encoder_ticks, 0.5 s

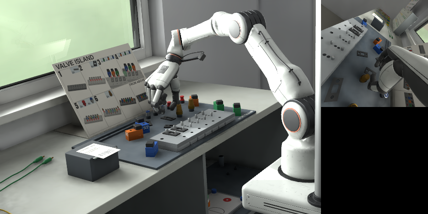R joints 21 42 66 3 104 -147, 672 -101 34, 0 1 -100, 6 100 1, 17, tips 24 39 154, 24 94 157, 9 62 105, -14 57 93, -30 55 84. Torso joints 403. Base. Camera -564 1422 656, 61 -74 -29, -78 -62 -8
2286,2520,2801,2083,3231,378,17,24,39,154,24,94,157,9,62,105,-14,57,93,-30,55,84,403,0,0,2048

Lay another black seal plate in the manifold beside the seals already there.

2286,2536,2821,2105,3189,374,17,24,39,154,24,94,157,9,62,105,-14,57,94,-30,55,84,403,0,0,2048
